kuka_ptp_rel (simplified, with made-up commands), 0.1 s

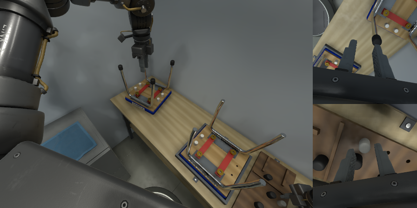R joints 76 74 -120 107 -48 -16 18, 328 -508 59, 0 0 -100, -99 -17 0, 34. L joints 122 21 -126 81 -72 34 -125, 601 249 410, 0 -1 -100, 100 -2 0, 29. Torso joints 821. Base. Camera 123 25 753, 61 21 -76, 32 -95 0

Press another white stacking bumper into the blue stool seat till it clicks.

R: PTP_REL {A1 -1.86, A2 -0.53, A3 0.86, A4 -1.03, A5 0.99, A6 -0.10, A7 -0.51}
L: PTP_REL {A1 -0.02, A2 0.08, A3 0.07, A4 0.21, A5 0.04, A6 -0.13, A7 0.15}
